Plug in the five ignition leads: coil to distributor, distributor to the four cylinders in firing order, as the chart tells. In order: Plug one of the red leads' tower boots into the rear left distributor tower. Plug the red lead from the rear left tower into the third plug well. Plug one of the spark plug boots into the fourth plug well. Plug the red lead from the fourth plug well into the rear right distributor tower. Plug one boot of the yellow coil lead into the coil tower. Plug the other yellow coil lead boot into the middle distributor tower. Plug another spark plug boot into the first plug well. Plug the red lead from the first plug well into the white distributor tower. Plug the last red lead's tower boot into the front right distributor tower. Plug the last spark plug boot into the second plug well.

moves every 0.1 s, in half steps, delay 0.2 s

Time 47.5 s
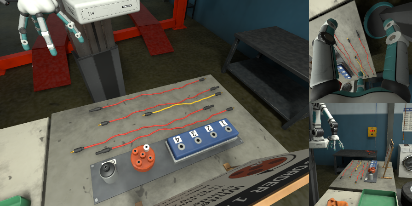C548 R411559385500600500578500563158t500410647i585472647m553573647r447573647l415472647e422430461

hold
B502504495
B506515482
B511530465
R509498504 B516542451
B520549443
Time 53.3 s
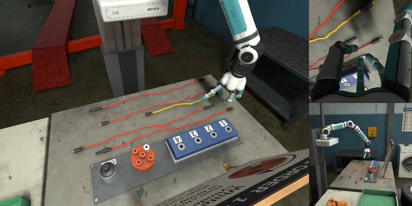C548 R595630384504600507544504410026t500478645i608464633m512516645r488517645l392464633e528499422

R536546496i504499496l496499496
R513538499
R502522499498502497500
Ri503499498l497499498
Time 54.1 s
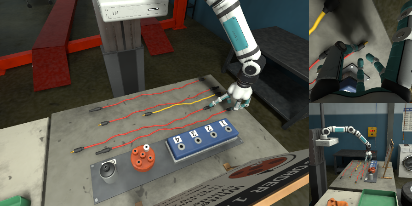C548 R605641383510599504536500407031t500476647i611464631m514519646r486519646l389464631e531514423

hold
hold
R495494503
hold
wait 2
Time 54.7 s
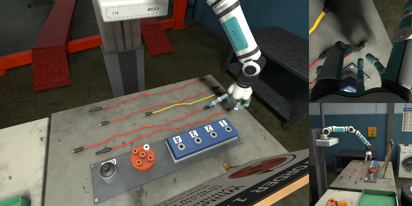C548 R604641383510599504536500407031t500476647i613463629m514519646r486519646l387463629e531513423

R498510501500496500500
R500522500500492500500
R498530501
R498528501500498500500
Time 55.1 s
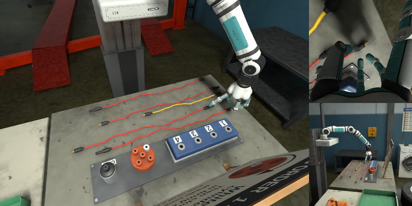C548 R604643383510599504538500407031t500476647i613463629m514519646r486519646l387463629e532516423

R498524501
R498520501
R497512502
R496506500
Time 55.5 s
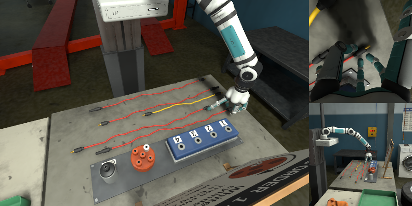C548 R605648383509599504540500408031t500476647i613463629m514519646r486519646l387463629e532522423

hold
Rt500501500
R497502502r499502502
hold
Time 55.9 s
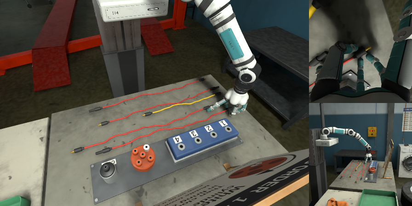C548 R605650383509599504540500408031t500476647i613463629m514519646r487518646l387463629e531524423

Rt500502500m499500501r499501502
Rt500505500m497497501r502498501
Rt500505500r502497501
Rt500505500m497495500r503497501
Rt500501500m496495500r503497501
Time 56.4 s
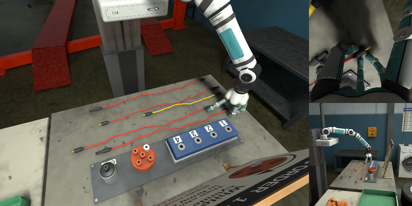C548 R605650383509599504539500408024t500481647i613463629m512517647r488516646l387463629e531524423

Rt500499500m496495500r503497501
Rm496495499r500501500
Rt500507497i499500501m497496497r502497498l501500501
Rt500518490i495502504m493490492r507491493l505502504
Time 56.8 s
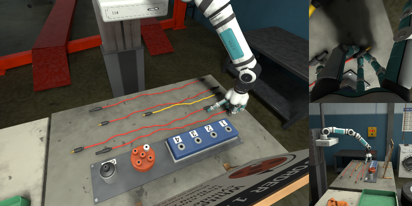C548 R605650383509599504540500408018t500481647i613463629m509513648r491512647l387463629e531524423

Rt500525484i494502505m489484487r511484488l506502505
Rt500525484i494502505m489481486r511482487l506502505
Rt500522485i494502505m489482486l506502505
Rt500520486i494502505l506502505
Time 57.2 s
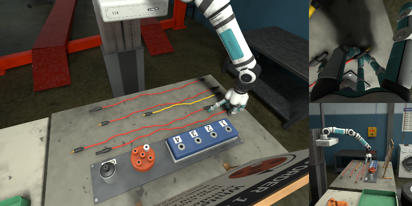C548 R605651383509599504540500408010t500487644i607465634m507511646r493511644l393465634e531524423

Ri494502504l506502504
Ri494502504l506502504
R498494501i494502504l506502504
R498472501i493502504l506502504
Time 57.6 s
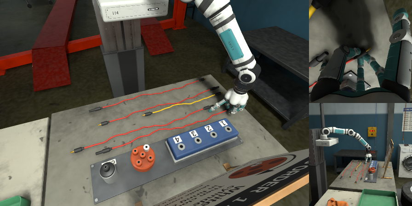C548 R605651383509600504540500408009t500487644i601467639m507510645r493510644l397467637e531524423

R496446500i494502503l506502504
R485418491497496502500l507502504
R467404478491494508500i496502502
R443408463486492516500
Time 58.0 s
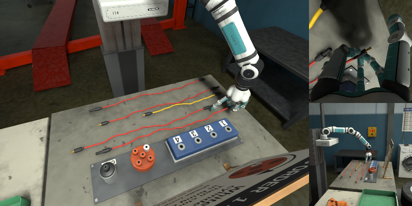C548 R604643383509600504540500408009t500487644i593470643m507510645r493510644l404469642e532518423

R420426449485492521500i497501501l503501501
R408442438482490523500
R404450435479488527500l503501501
R401458435476486529500
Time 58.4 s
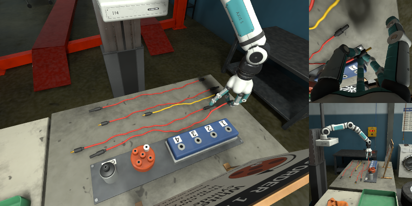C548 R588624371496600492547495412009t500487644i589471645m507510645r493510644l410470644e527496422

R401464435476486532500
R399468434474484533500
R398472432472482534500
R398476432475482535500
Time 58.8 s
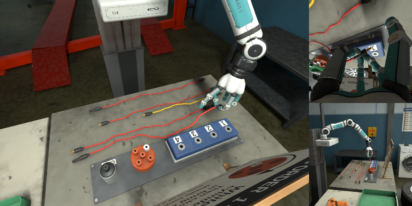C548 R569617358479595476557492418009t500487644i589471645m507510645r493510644l411471645e523489420

R398476430475484535500
R397476431476484532500
R396474434477484531500
R396472434479484530500
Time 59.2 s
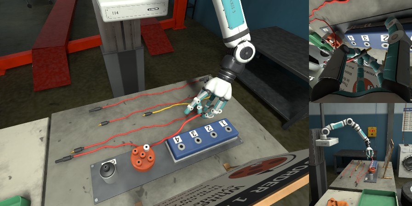C548 R547611342461581455569493428009t500487644i589471645m507510645r493510644l411471645e519486417

R398472432478486526500t500519487r509483487
R398470430479490523500
R398474430482494521500
R404494431485498517500
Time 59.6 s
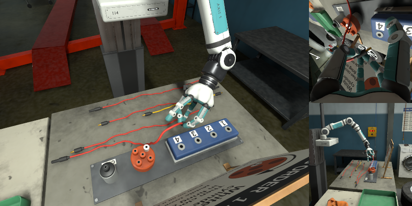C548 R525605327453564440577497437009t500487644i589471645m507510645r493510644l411471645e513484412

R411520436487500513500
R436544448
R460558464497500502500
R476554477
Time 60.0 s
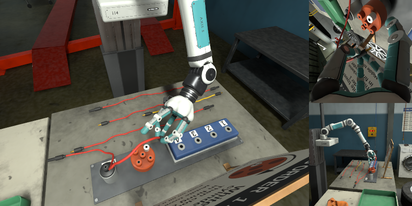C548 R506606312447553433578500438009t500487644i589471645m507510645r493510644l411471645e505488403

R485540488
R492520495
hold
hold
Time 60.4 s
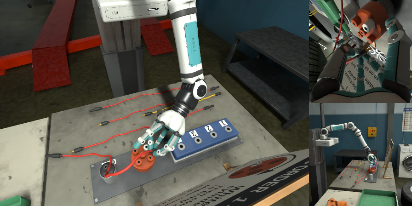C548 R502617307447552433578500438008t500487644i589471645m507510645r493510644l411471645e503500398

hold
hold
R491502496499500503500
R486504493
R483506492
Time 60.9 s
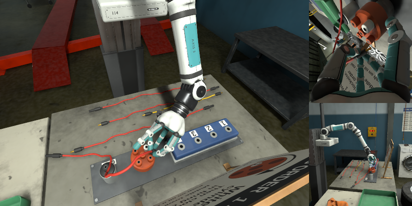C548 R502617307447552433579500438008t500487644i589471645m507510645r493510644l411471645e503501398

R485506491498498501500
R484506489499498503500
R482506490t499520486m491483487
R486504493
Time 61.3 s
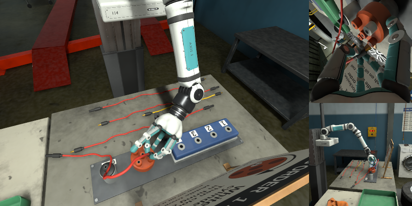C548 R499619305447551432579501439010t500486645i592471643m507510645r493510644l411471645e502502397

R490502495t499522486i496500502m491483488
hold
Rt499523485i496500502r508482488
Rt499522486m492484489r506484489
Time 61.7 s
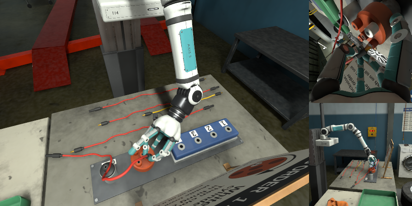C548 R498619304447552433579502438011t500485645i596470641m507511645r493510644l411471645e501503396

R491504496t499519489m495487492r504486492
R490506495t499516490i496500503m496488493r503487493
R490506492t499515491i495500503m497489494r502488494
R490506492t499514492m498490495r501489495
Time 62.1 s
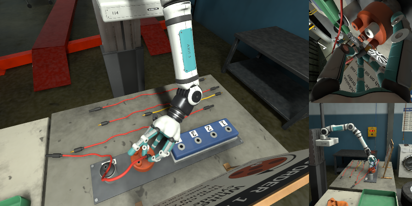C548 R497620304447552433579502438012t500483646i599469639m507511646r493511645l411471645e501503396

R492506495t499513493i493501504m499491496r501490495
R494506499t499513493i493501504m500492496r501490495
R498506504493498504500t499512493r501490495
R503506508491498508500t499512493m501492497
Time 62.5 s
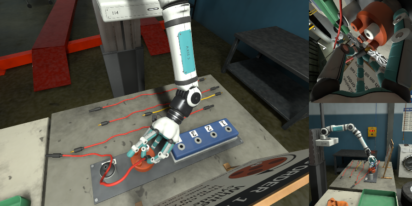C548 R497620303447552433579502438013t500483647i602468638m507511646r492511645l411471645e501504395

R504504510489498509500t499512494r500491496
R505502511491500508500t499512494m503492498
R505504511491500508500t499512494
R505504511491498508500
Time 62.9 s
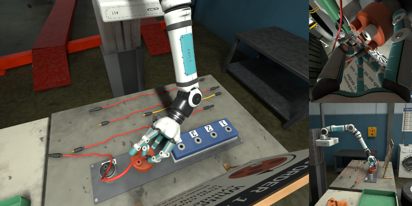C548 R498621304445546431579502439014t500482647i600468638m507511645r491510645l411471645e503507396

R506506513493498507500
R505506511493500504500t499513493i494502503m504493498r501493497
R503506508
R500504504498500501500
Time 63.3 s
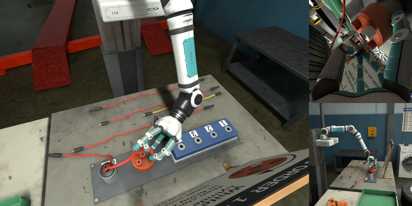C548 R499621306443539428579503439014t500482647i598468640m507511646r490509645l411471645e505511397

Ri497501502m495493495r506496496
hold
hold
Rt500512494i496501503
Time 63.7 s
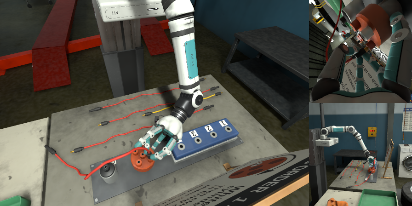C548 R500621307442537427579503438014t500482647i596469641m508511646r490510645l411471645e506511397

hold
Ri495502503
R499502503t500515492i494502503m494490494r507492495l498500499
R500502504502498503500t500523486i496501502m490484489r511486490l497499499
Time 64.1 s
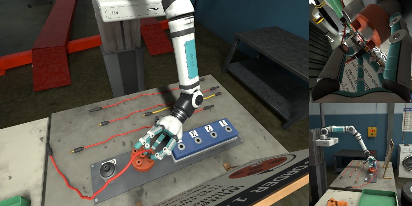C548 R500621307442537427579503438014t500482647i596469641m507511646r491511645l411471645e506511397

R502504503503498508500t500526483i495501503m488482486r512483487l498500499
R503508501502500506500t500525483m488481485r512483487l501500500
R501512502i495501503
R500514504i496501502l501500501
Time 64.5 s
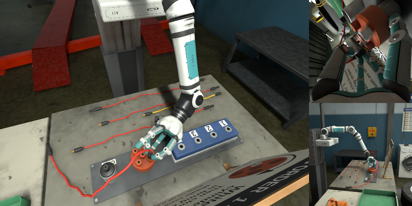C548 R500622307441536428579506439012t500484646i594470643m506511646r492511645l409471644e506514398

R499520506m489482486r512483487
R499524503
R498524501
hold
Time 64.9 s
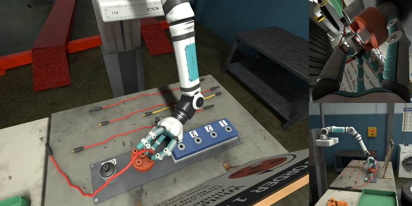C548 R500623307440535428579507438012t500484646i591471644m505511645r492510645l410471645e507515398

R498518501
hold
hold
hold
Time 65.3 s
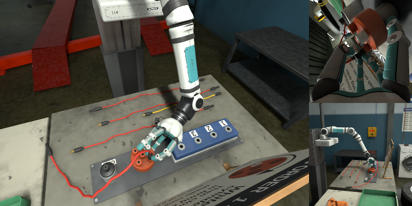C548 R500624307440534428578507438012t500483646i590471645m504511645r491510645l410471645e507517398

R497508502t500519488i499500500m493487491r510489491
R496500500t500506497m498496498r503496498
R496498500t500499500i501500500m500500499r499500500
Ri501500500m500500499r499500500
Rt500500499m500500499r499500500
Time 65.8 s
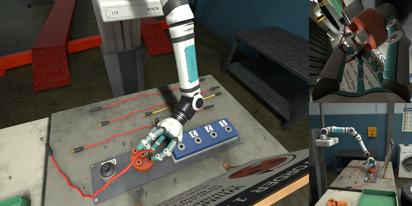C548 R500624307441535428579507439013t500483647i589471645m505511646r491510645l410471645e506516398

R498498504t500500499m500501500r499501500
R509492513t500497500m502502500r498503500
R519484530502500499500t500494500i508497495m507507500r496506500l491497495
R528474551512498492500t500495500i513496492m507506501r496506500l487496492
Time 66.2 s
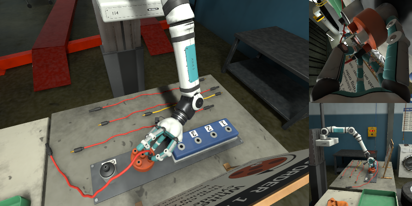C548 R500624307441536428579507439017t500481647i591471645m506513645r490512646l410471645e506515398

R529468567522498486500t500498500i515495490r498505501l487496492
R522466579530500476500i512496491m503502501l487496491
R512470582536504470500t500501500i510497492l489497492
R510472575532504472500l492498493
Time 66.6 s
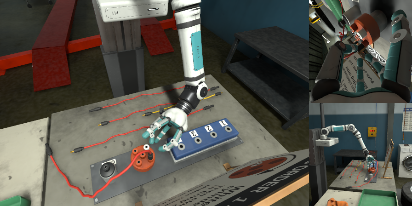C548 R507619319445548432580508441030t500476647i604466636m512519646r486518646l398467638e510497403

R507476562524502478500
R502486537513500487500i502499498l498499498
R499496513l496498496
R498500501502502499500l496498496
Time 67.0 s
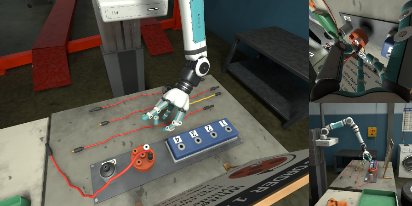C548 R509614335455569444581505441031t500476647i611464630m513519646r486519646l390465632e507481408

Rl498499498
hold
R493498500503500501500
R473500498508500505500
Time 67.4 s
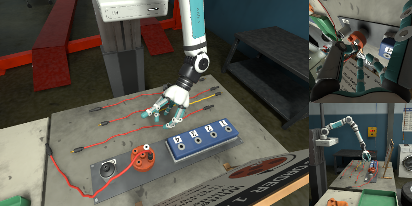C548 R510614335455571445580505441031t500476647i612463629m513519646r486519646l387463629e507481408

R449502495513500509500
R424506492521498515500
R405506489532496520500
R400508488538494519500
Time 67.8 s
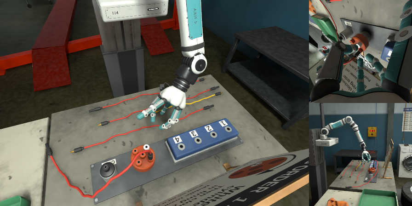C548 R504615334453572449580511441031t500476647i612463629m513519646r486519646l387463629e504480407

R404508488539492516500
R411506490539490513500
R415504490541488509500
R418504491541486505500
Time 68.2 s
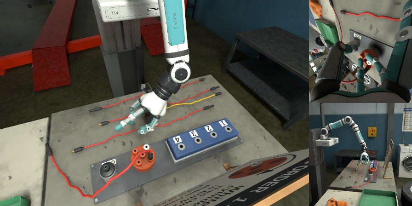C548 R481617332444576468579539453031t500476647i612463629m513519646r486519646l387463629e491482398

R421504491539484501500
R423504490538484497500
R424506492537484495500
R425506491535482492500
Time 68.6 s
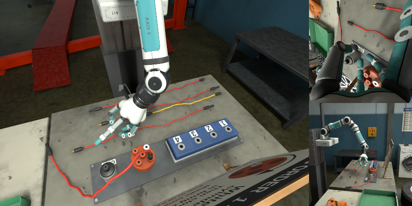C548 R464618330444582487582553477031t500476647i612463629m513519646r486519646l387463629e480483393

R426504492535480487500
R426502492531480485500
R426504492529478482500
R425506494525476479500
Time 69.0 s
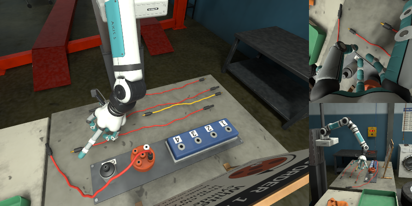C548 R450620328450586501586550499031t500476647i612463629m513519646r486519646l387463629e470485390

R424504492522476479500
R421504491519476478500
R419504492517474475500
R417506493512474474500
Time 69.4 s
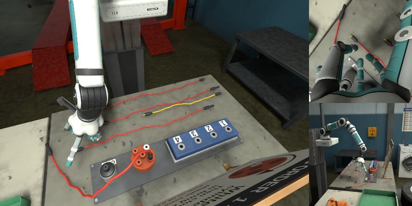C548 R434621326462592511591535523031t500476647i612463629m513519646r486519646l387463629e457488388

R415504493507474474500
R407506493505472475500
R403510493501472476500
R398518489495474477500
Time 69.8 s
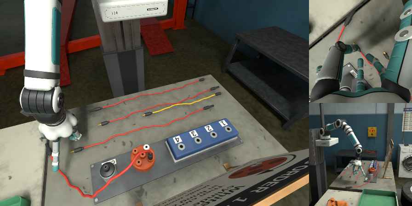C548 R416623324478596514589514543031t500476647i612463629m513519646r486519646l387463629e442492388

R403528489493478481500
R436546489494484490500
R475558490495492496500
R499552491
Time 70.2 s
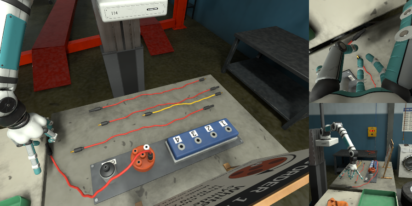C548 R394628321492599510580500560031t500476647i612463629m513519646r486519646l387463629e427502389

R504536495
R504518500
hold
hold
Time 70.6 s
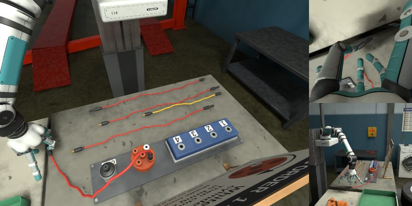C548 R391639319494599509578499562031t500476647i613463629m513519646r486519646l387463629e424514389

hold
hold
R501498502
R501500502
R501514509
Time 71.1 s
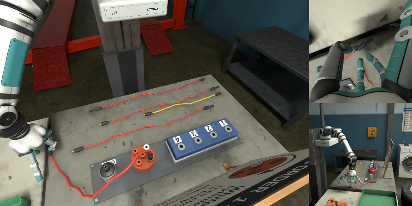C548 R391640319494599508578500562031t500476647i613463629m513519646r486519646l387463629e425514389

R501528513
R502534511
R500532504
R501526502
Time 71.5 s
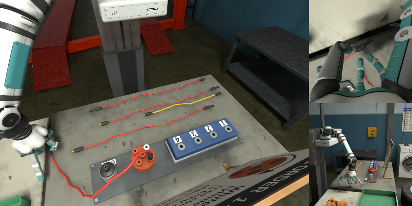C548 R391643320494599508578500562031t500476647i613463629m513519646r486519646l387463629e424516389

R502520503
R501512502
R499506503
hold
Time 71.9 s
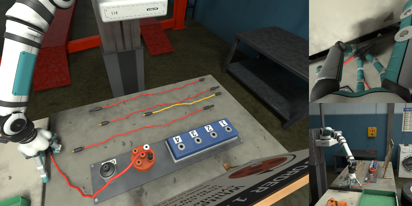C548 R392650320494599508578500562031t500476647i613463629m513519646r486519646l387463629e424523389

hold
R502502503t500502500m500499500
R502504503t500505500m498496500r502497501
hold
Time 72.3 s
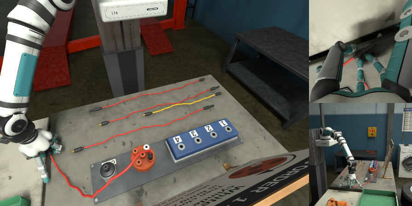C548 R392650320494599508578500562031t500476646i613463629m513519646r487519646l387463629e424524389

Rt500505500m497496500
Rt500505500m497496500r501497501
Rt500505500m497496500r501497501
Rt500499500m498498500r501497501
